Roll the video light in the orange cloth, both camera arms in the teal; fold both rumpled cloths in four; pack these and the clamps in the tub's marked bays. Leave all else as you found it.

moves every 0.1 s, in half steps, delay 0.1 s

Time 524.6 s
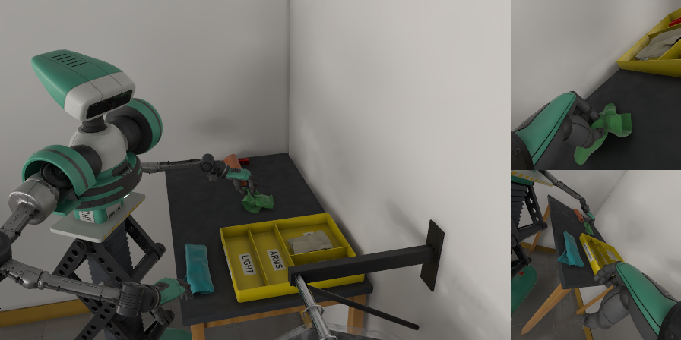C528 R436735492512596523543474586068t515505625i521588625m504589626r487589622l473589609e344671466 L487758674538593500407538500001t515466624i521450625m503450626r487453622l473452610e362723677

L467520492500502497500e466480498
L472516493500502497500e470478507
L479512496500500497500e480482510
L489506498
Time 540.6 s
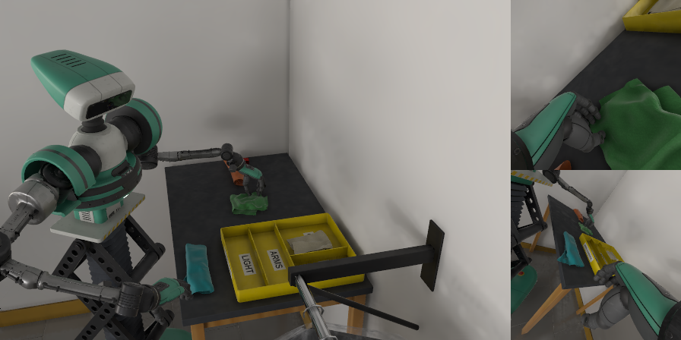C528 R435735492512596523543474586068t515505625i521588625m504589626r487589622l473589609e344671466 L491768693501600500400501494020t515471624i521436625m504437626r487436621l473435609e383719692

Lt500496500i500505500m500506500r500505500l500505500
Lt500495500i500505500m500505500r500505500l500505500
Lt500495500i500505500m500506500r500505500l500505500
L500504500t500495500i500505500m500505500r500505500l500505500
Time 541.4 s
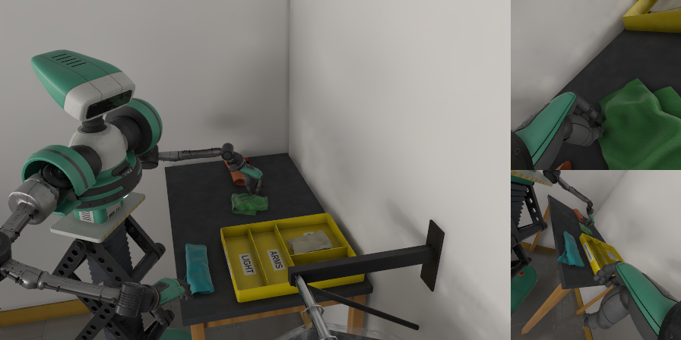C528 R435735492512596523543474586068t515505625i521588625m504589626r487589622l473589609e344671466 L491768693500600500400500494000t515463625i521448626m504451626r487449622l473447609e383719692

Lt501492497i499505498m501503498
Lt502486495i499509497m501504498
Lt502480492i498512495m501506497
Lt502479492i499513495
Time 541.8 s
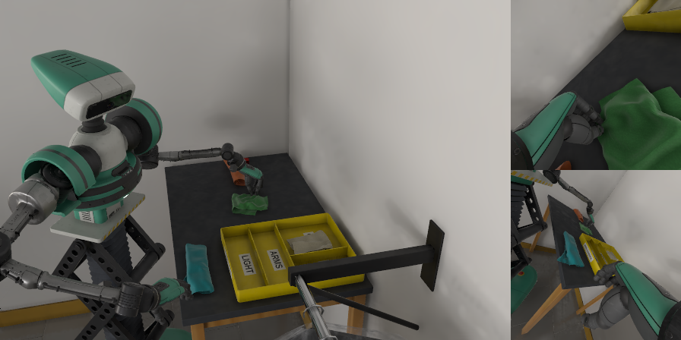C528 R435735492512596523543474586068t515505625i521588625m504589626r487589622l473589609e344671466 L491768693500600500400500494000t514462625i521449626m504453625r487453622l473451609e383719692

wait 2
Lt502479492
hold
L498494497
L495482494
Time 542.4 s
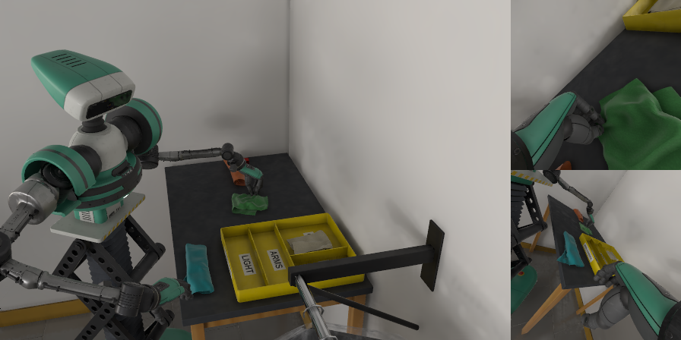C528 R435735492512596523543474586068t515505625i521588625m504589626r487589622l473589609e344671466 L491768693501600500400500494000t515462625i524450626m504454625r487453622l473451609e383719692

L495470486500506500500
L495466476501512502500
L498470467501518502500
L502480459500520500500
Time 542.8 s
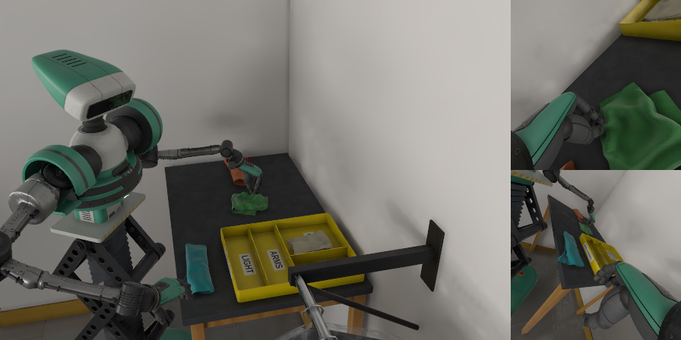C528 R436735492512597523543474586068t515505625i521588625m504589626r487589622l473589609e344671466 L490763691500600500400500498000t515462625i524450626m504455625r487453622l473451609e382718693

L504492455500522500500
L505498454500522500500
L506498461500518500500
L506498471500512500500
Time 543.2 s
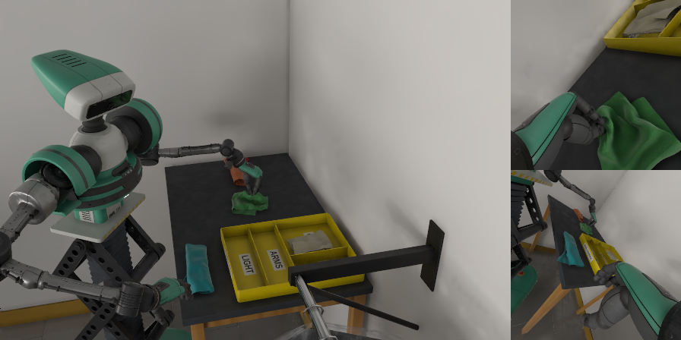C528 R436735492512597523543474586068t515505625i521588625m504589626r487589622l473589609e344671466 L491760682500600501401500512000t515462625i524450626m504455625r487453622l473451609e384717694

L504500485498506501500
hold
hold
hold
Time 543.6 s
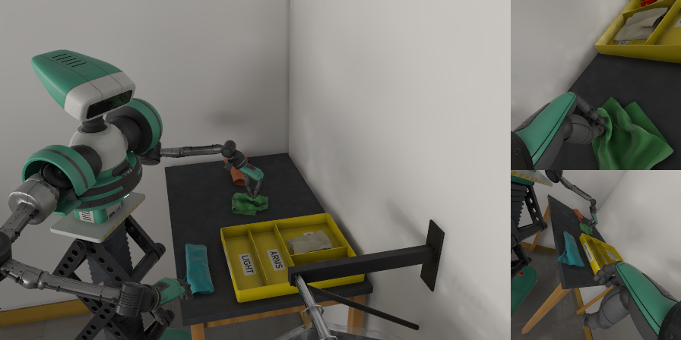C528 R436735492512597523543474586068t515505625i521588625m504589626r487589622l473589609e344671466 L491760678499600500402499518000t515462625i524450626m504455625r487453622l473451609e385716695

hold
L504502502
L508508504500500497500
L510510507
L510512510
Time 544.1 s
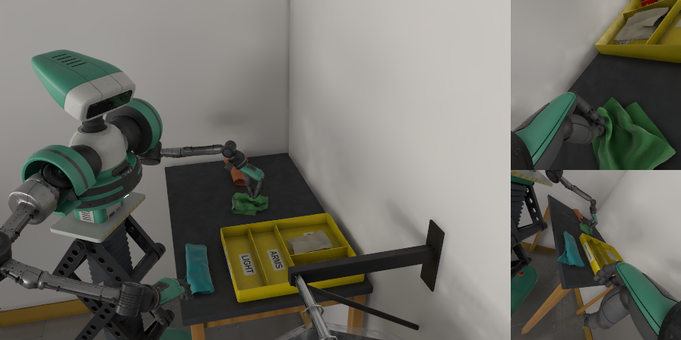C528 R435735492512596523543474586068t515505625i521588625m504589626r487589622l473589609e344671466 L492761678500600500402500518000t515462625i524450626m504455625r487453622l473451609e386717695

L511510512
L511510514
L510506517
L508504521
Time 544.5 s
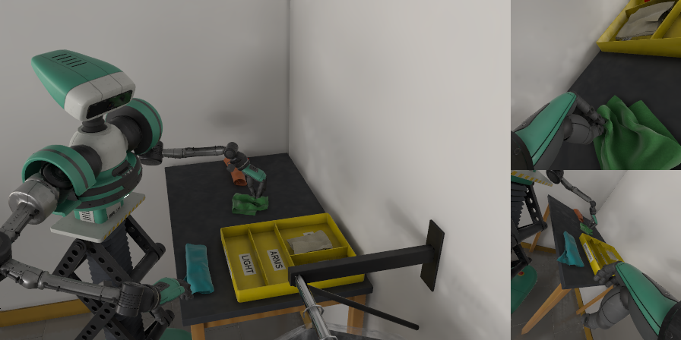C528 R436735492512597523543474586068t515505625i521588625m504589626r487589622l473589609e344671466 L494763681500600500402500518000t515462625i524450626m504455625r487453622l473451609e387717695

L506502518
L504502512
L502500506
hold
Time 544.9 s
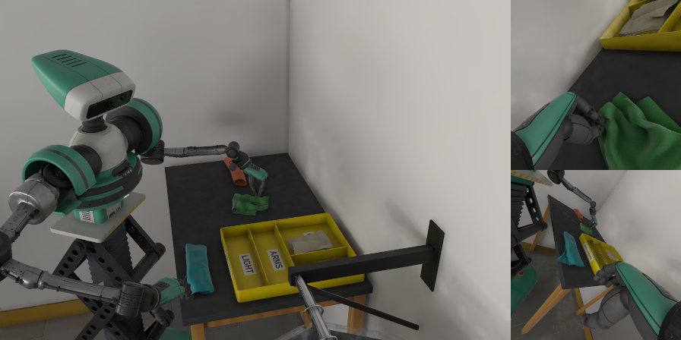C528 R436735492512597523543474586068t515505625i521588625m504589626r487589622l473589609e344671466 L496764684500600500402500518000t515462625i524450626m504455625r487453622l473451609e389716695

hold
L500500500
hold
Lt502482493i497509496m500501498r500498500l499498500
L502502499t501495497i497498499m499491500r500491500l499495500
L503504500t500509499i499487500m499482501r499481500l498483501
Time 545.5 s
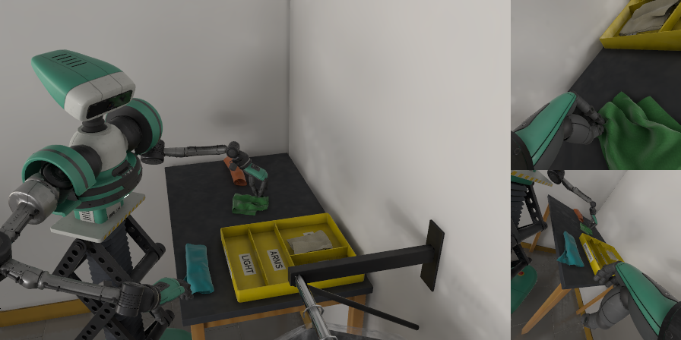C528 R436735492512597523543474586068t515505625i521588625m504589626r487589622l473589609e344671466 L496764684500600500402500518000t515461625i523449626m504454625r487452622l472450609e389716695

L503504500t501515500i499482500m500478502r500485500l500482500
L503504500t501517501i499483500m500485501
L502504499t500509501i499492500r501493500l501493499
L502504499t500503500m500498499l501496500
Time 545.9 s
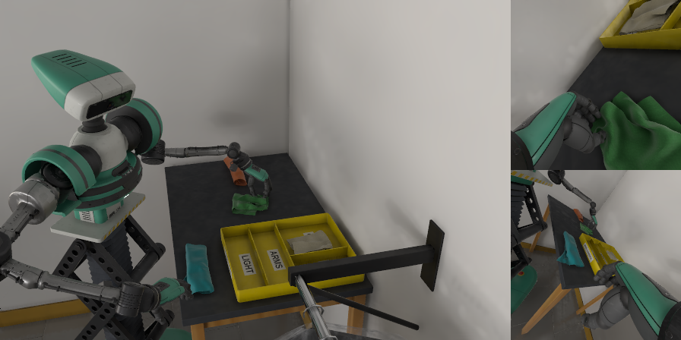C528 R436735492512597523543474586068t515505625i521588625m504589626r487589622l473589609e344671466 L497765684500600500402500518028t515475624i521431626m504432626r487435622l472432609e389716695

L503502500r500496500
L503502500
hold
hold
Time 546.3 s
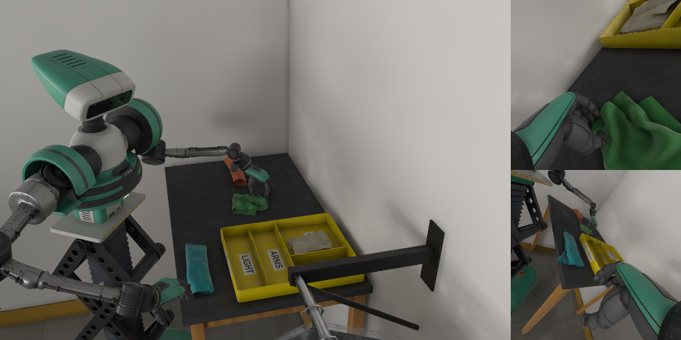C528 R436735492512597523543474586068t515505625i521588625m504589626r487589622l473589609e344671466 L497766684500600500402500518030t515476624i521430626m504431625r488430622l473428610e390716695

hold
L500492500
L500482500
L500476500
L500474497
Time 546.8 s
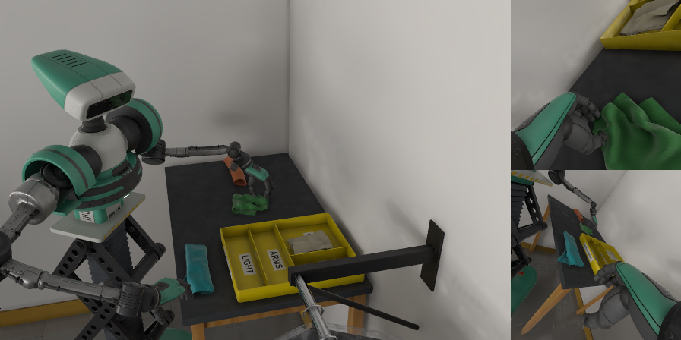C528 R436735492512597523543474586068t515505625i521588625m504589626r487589622l473589609e344671466 L497764684500600500402500518030t515476624i521430626m504431625r487430622l473428610e390716695

L504478489500496500500
L507482480500492500500
L510490473498490501500
L507498472498488501500
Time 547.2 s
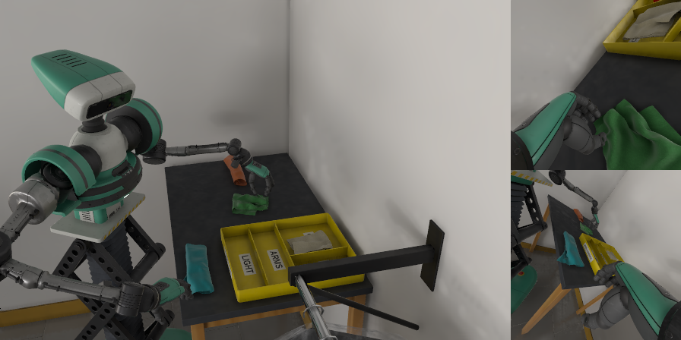C528 R435735492512597523543474586068t515505625i521588625m504589626r487589622l473589609e344671466 L498760682501600500401501515030t515476624i521430626m504431625r487430622l473428610e391716696

L505504476500490500500
L502506483500494500500
L501504492500496500500
hold
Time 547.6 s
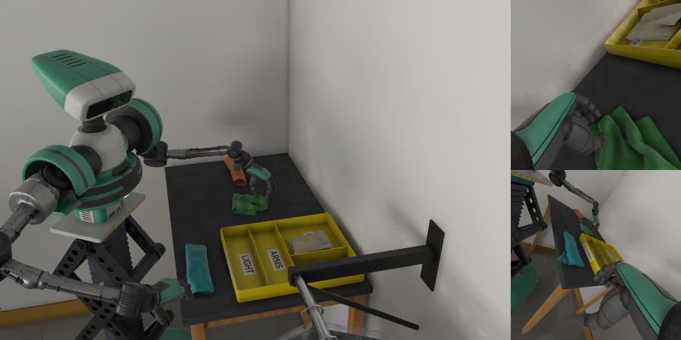C528 R436735492512597523543474586068t515505625i521588625m504589626r487589622l473589609e344671466 L499760677500600500400500509030t515476624i521430626m504431625r487430622l473428610e392718694

hold
hold
L494508502
L490516503
L491520502
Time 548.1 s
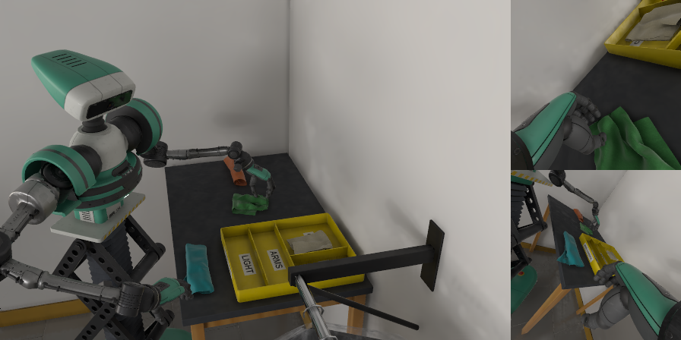C528 R436735492512597523543474586068t515505625i521588625m504589626r487589622l473589609e344671466 L499760677500600500400500508030t515476624i521430626m504431625r487430622l473428610e392718693

L496520501
L499520496
L501520494
L501512494
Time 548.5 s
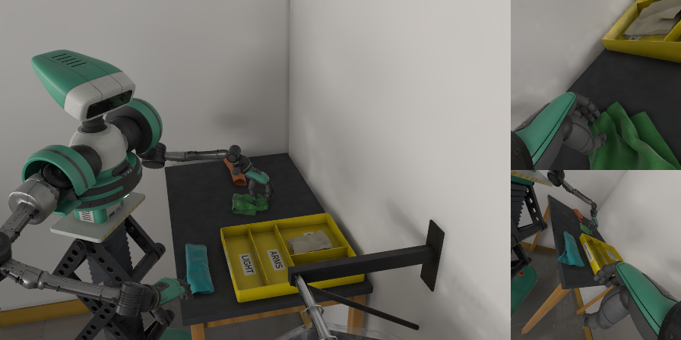C528 R435735492512597523543474586068t515505625i521588625m504589626r487589622l473589609e344671466 L497765677500600500400500508030t515476624i521430626m504431625r487430622l473428610e390719692

hold
hold
hold
hold
L500502500
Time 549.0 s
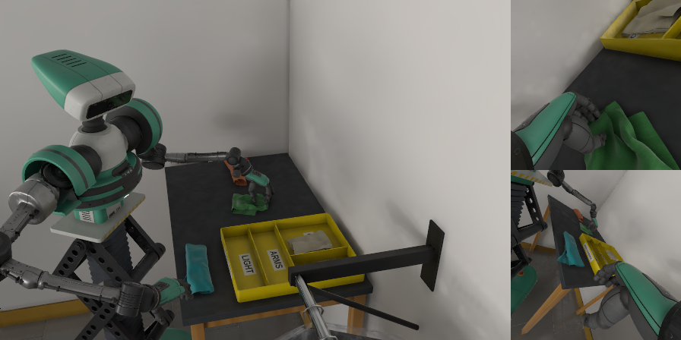C528 R436735492512597523543474586068t515505625i521588625m504589626r487589622l473589609e344671466 L498767676500600500400500508030t515476624i521430626m504431625r487430622l473428610e390720692

L500504500
L500506500
L500508500
L500508500
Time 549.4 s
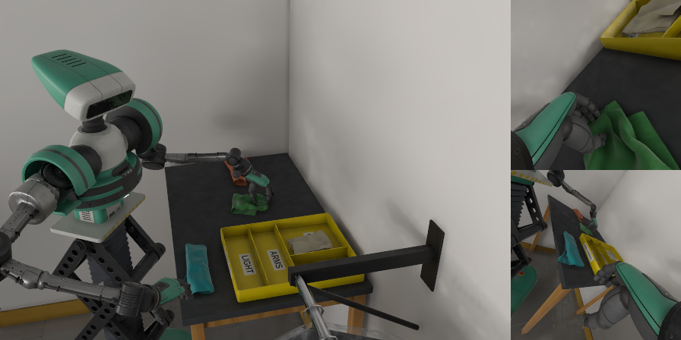C528 R435735492512596523543474586068t515505625i521588625m504589626r487589622l473589609e344671466 L498767676500600500400500508030t515476624i521430626m504431625r487430622l473428610e390720692

hold
hold
Lt500500501
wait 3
L501508502501500504500t501500500
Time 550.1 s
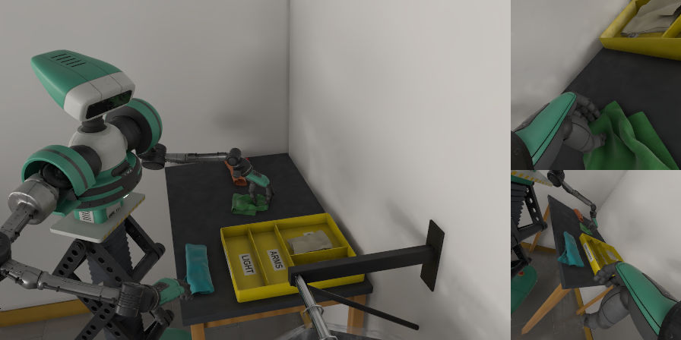C528 R435735492512596523543474586068t515505625i521588625m504589626r487589622l473589609e344671466 L498767676500600500400500508030t514476625i521430626m504431625r487430622l473428610e391720692

L501508502502500509500
L501506502500500510500
Lt501500500
hold
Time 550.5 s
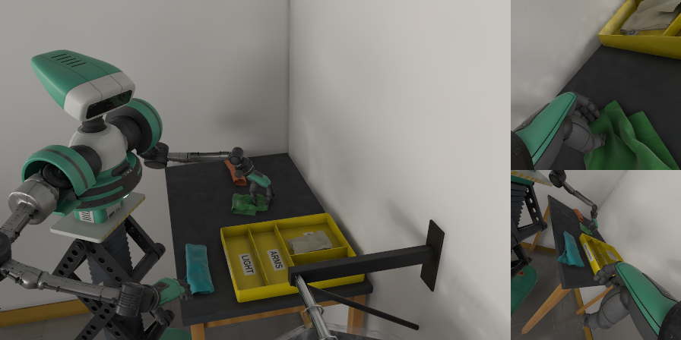C528 R435735492512596523543474586068t515505625i521588625m504589626r487589622l473589609e344671466 L498768676495600500400495508030t515476625i521431626m504431625r487430622l473428610e393719692

L498506501
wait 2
Lt500496500i500503500m500502500r500503500l500502500
Lt500494500i500505500m500505500r500505500l500505500
Li500505500r500505500
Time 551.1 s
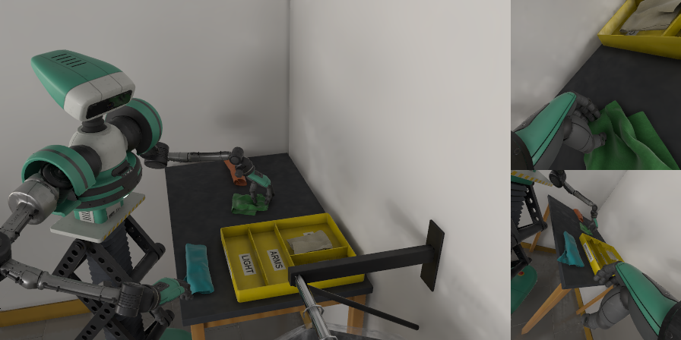C528 R435735492512596523543474586068t515505625i521588625m504589626r487589622l473589609e344671466 L498768676495600500400495508029t515475625i521431625m504431625r487431622l473429610e393719692

L500508500t500494500i500505500m500505500r500505500l500505500
L500508500t500494499i500505500m500505500r500505500l500505500
L500506500t500493499i500506500m500505500r500505500l500506500
Lt500498499i500506500m500505500r500505500l500506500
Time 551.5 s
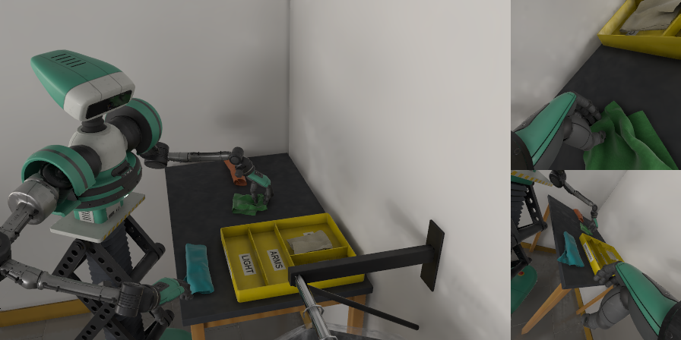C528 R435735492512596523543474586068t515505625i521588625m504589626r487589622l473589609e344671466 L498768676495600500400495508019t515472625i521437626m504437625r487437622l473435610e393719692

Li500507500m500505500r500505500l500506500
Li500507500m500505500r500505500l500506500
Li500508499m500505500r500505500l500506500
Li500508499m500505500r500506500l500506500
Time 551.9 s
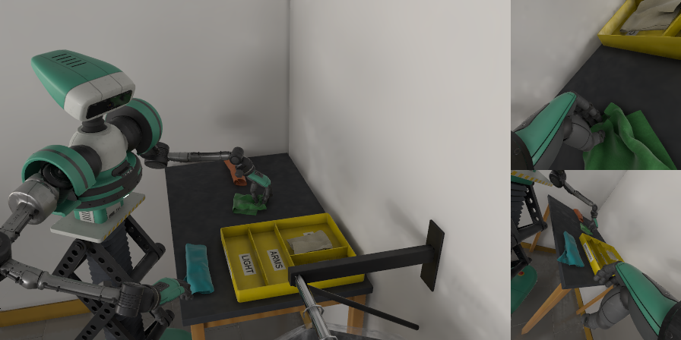C528 R435735492512596523543474586068t515505625i521588625m504589626r487589622l473589609e344671466 L498768676495600500400495508012t514471624i521444626m504444625r487444622l473443610e393719692

Li500508498m500505500r500506500l500506499
L498506501m500506500r500506500
Lm500506500
Lt501490498i499504498m500502498l500501500
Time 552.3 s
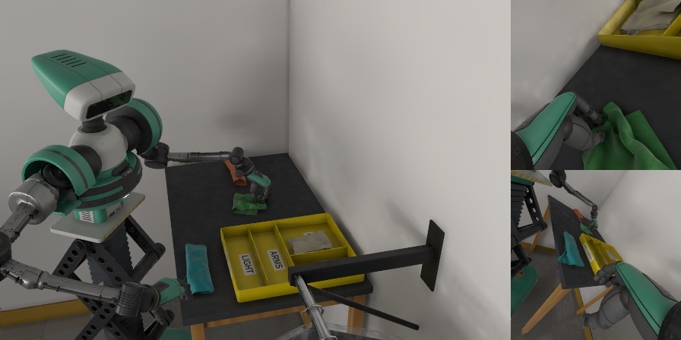C528 R435735492512596523543474586068t515505625i521588625m504589626r487589622l473589609e344671466 L498768676495600500400495508006t514471624i522450625m504449626r487450622l473450609e393719692

Lt502482495i498508497m501503497
Lt503476493i498510496m501504497
L500506500
Li500511495
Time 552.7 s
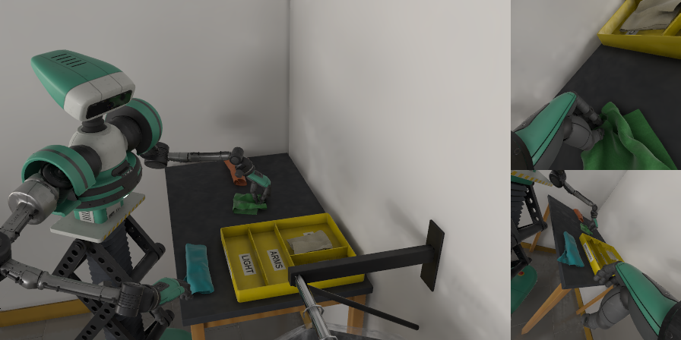C528 R435735492512596523543474586068t515505625i521588625m504589626r487589622l473589609e344671466 L498768676495600500400495508000t515466624i520452625m504452624r487453622l473451609e393719692

Lm500505498
L498508501t502480493
Lm500506497
L500506500t502480493m501506497
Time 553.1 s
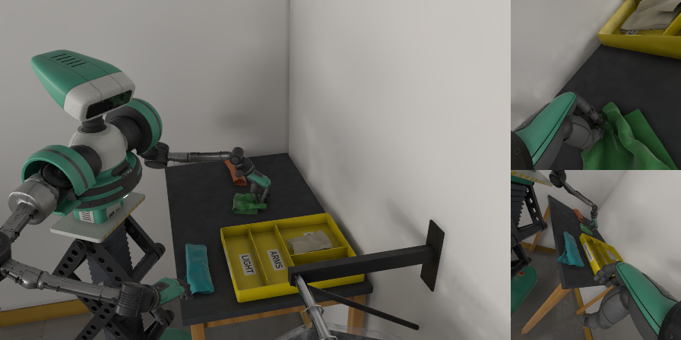C528 R435735492512596523543474586068t515505625i521588625m504589626r487589622l473589609e344671466 L498768676495600500400495508000t515466624i524454624m504451625r487453622l473451609e393719692

hold
hold
hold
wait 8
L498498501
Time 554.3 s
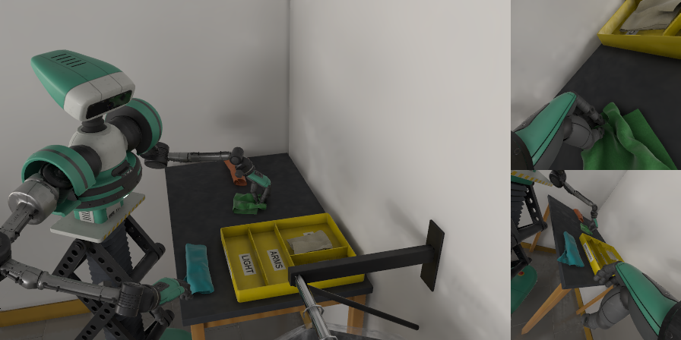C528 R435735492512596523543474586068t515505625i521588625m504589626r487589622l473589609e344671466 L498768676495600500400495508000t515465624i525454624m505451625r487453622l473451609e393719692

L498488501
L497474500499500496500
L494464499500500490500
L490462500500500487500
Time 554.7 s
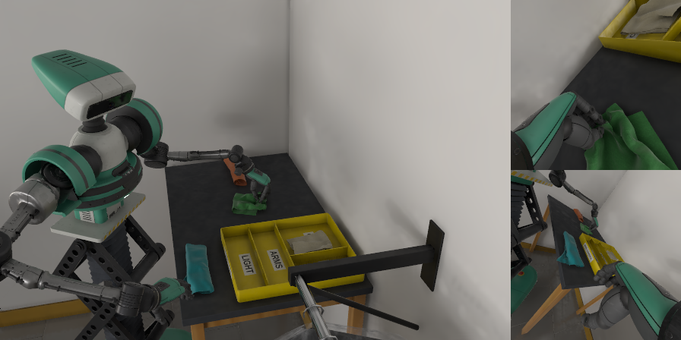C528 R436735492512597523543474586068t515505625i521588625m504589626r487589622l473589609e344671466 L498764676497600500400497508000t515465624i525453624m505451625r487453622l473451609e393719693

L488462501501500484500
L488462501500500483500
L487462500498500484500
L487464500499500486500
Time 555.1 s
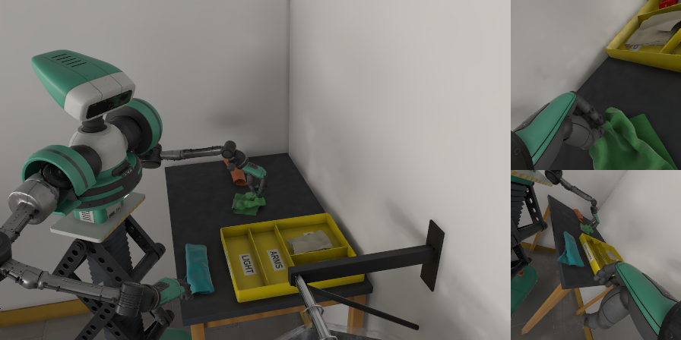C528 R435735492512596523543474586068t515505625i521588625m504589626r487589622l473589609e344671466 L496757677508600500401508508000t515465624i525453624m505452625r487453622l473451609e386719692

L486466501498500487500m500506497
L487472500499500488500
L490480500500500493500t502481493
L496490501
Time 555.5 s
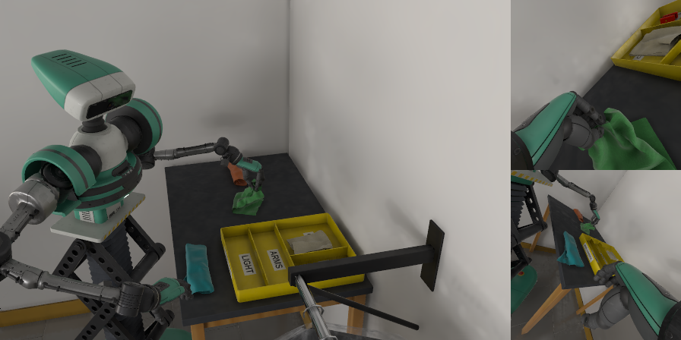C528 R435735492512596523543474586068t515505625i521588625m504589626r487589622l473589609e344671466 L493750676517599499402517508000t515464624i525453624m504452625r487453622l473451609e380719691

hold
L500500500500500500500
hold
hold
L499484498500500497500
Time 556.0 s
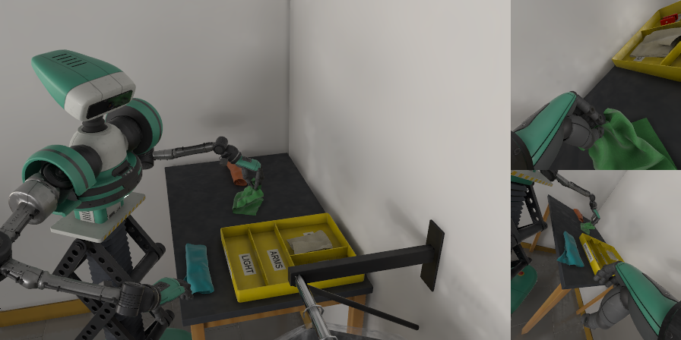C528 R436735492512597523543474586068t515505625i521588625m504589626r487589622l473589609e344671466 L493749677517599499402517508000t515464624i525453624m504452625r487453622l473451609e379719691

L499466498498498494500
L499446498498498491500
L499436498500498490500
L499432496499498488500
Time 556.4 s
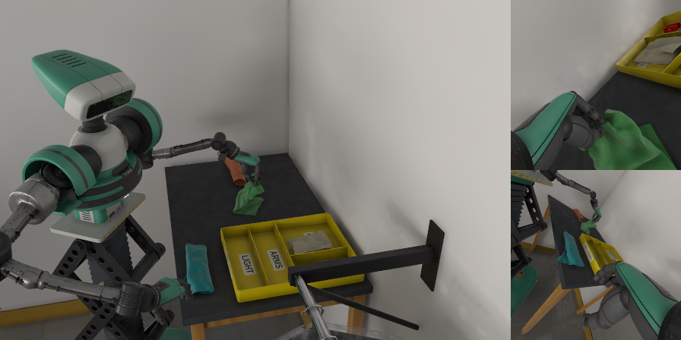C528 R436735492512597523543474586068t515505625i521588625m504589626r487589622l473589609e344671466 L493742676522598499403522507000t515464624i525453624m504452625r487453622l473451609e378719691

L501432494499498488500
L505432494499498488500
L510432493498498491500
L516434491500496493500
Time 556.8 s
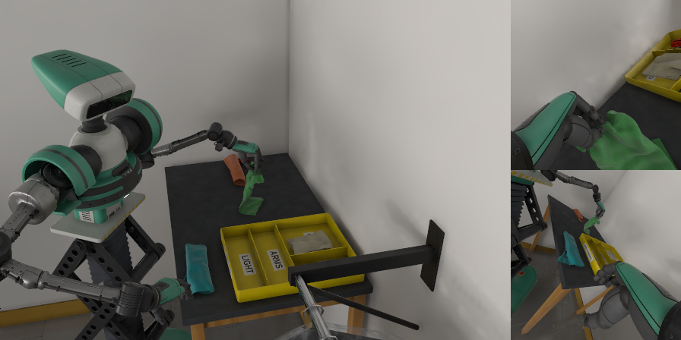C528 R435735492512596523543474586068t515505625i521588625m504589626r487589622l473589609e344671466 L494728675529596498405530505000t515464624i525453624m504452625r487453622l473451609e378719691

L522432489500496493500
L525434486500498490500
L525436484500498490500
L523440480500496493500
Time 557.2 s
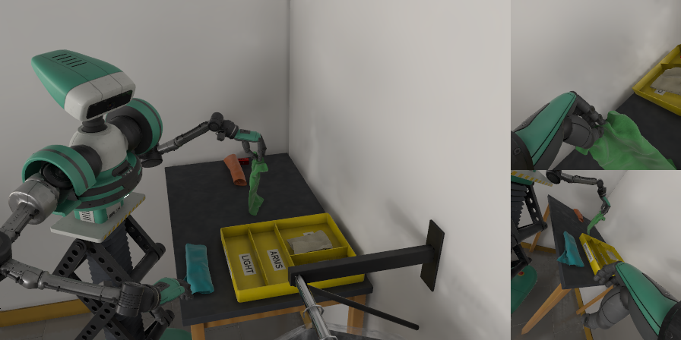C528 R436735492512597523543474586068t515505625i521588625m504589626r487589622l473589609e344671466 L498714673535594499406535503000t515464624i525453624m504452625r487453622l473451609e386718693

L521442474500496493500
L520446470500496493500
L518448464500496493500
L519448458501496494500e553472518
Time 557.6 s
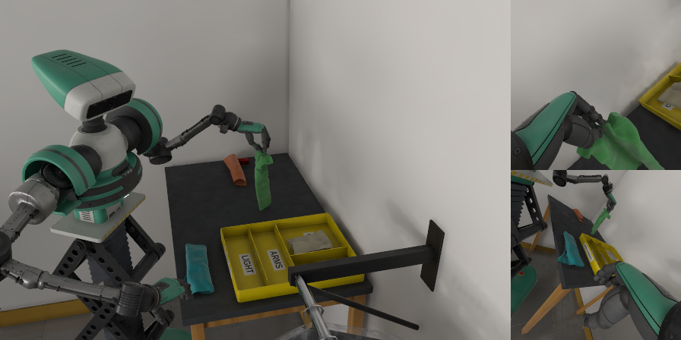C528 R436735492512597523543474586068t515505625i521588625m504589626r487589622l473589609e344671466 L502703667539592500408539500000t515464624i525453624m504452625r487453622l473451609e395716696

L518450454501496494500e556466521
L520454453499498496500e555466516
L516462455499498496500
L512468463499498496500
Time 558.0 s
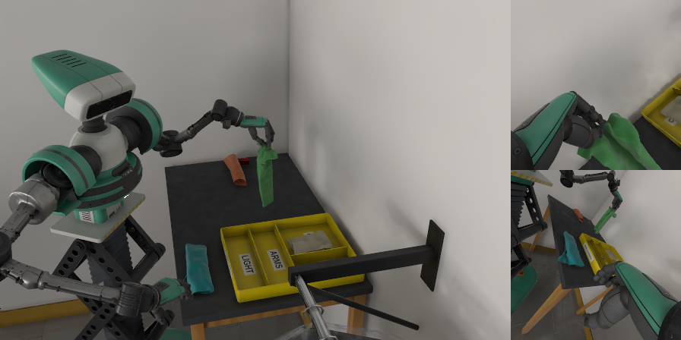C528 R436735492512597523543474586068t515505625i521588625m504589626r487589622l473589609e344671466 L506694658542591500409542499000t515464624i525453624m504452625r487453622l473451609e406710699

L508480471
L505488484
hold
hold
